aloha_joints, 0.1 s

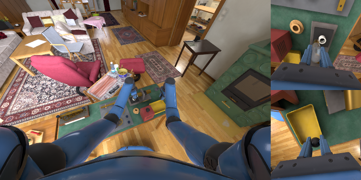R joints 6 26 78 4 -105 71, 584 -257 121, -2 7 -100, 97 23 0, 26. L joints -19 30 72 8 -96 -51, 596 7 130, 5 -17 -98, 94 33 -1, 27. Torso joints 730. Base. Camera 106 0 868, 61 0 -79, 0 -100 0
[-0.327, 0.529, 1.253, 0.145, -1.682, -0.883, 0.29, 0.112, 0.455, 1.358, 0.069, -1.834, 1.247, 0.28, 0.730, 0.000, 0.000, 0.000]

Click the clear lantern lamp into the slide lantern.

[-0.309, 0.586, 1.145, 0.139, -1.620, -0.866, 0.00, 0.112, 0.454, 1.363, 0.066, -1.839, 1.247, 0.00, 0.730, 0.000, 0.000, 0.000]
